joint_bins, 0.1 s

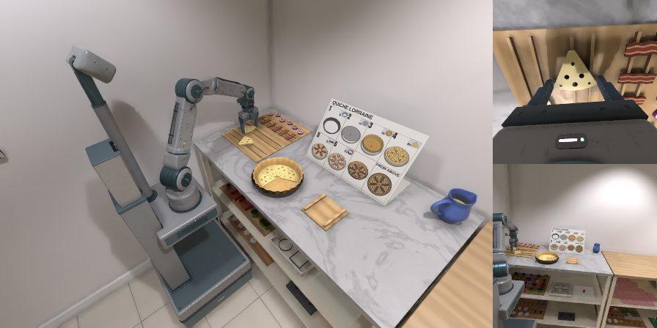R joints -26 29 -16 91 9 61 -84, 580 138 28, 0 1 -100, 100 3 0, 87. Torso joints 376. Base. Camera -109 -882 820, 40 64 -65, 80 -60 -10

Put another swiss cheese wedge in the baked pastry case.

128 125 128 126 127 133 128 195 128 128 128 128
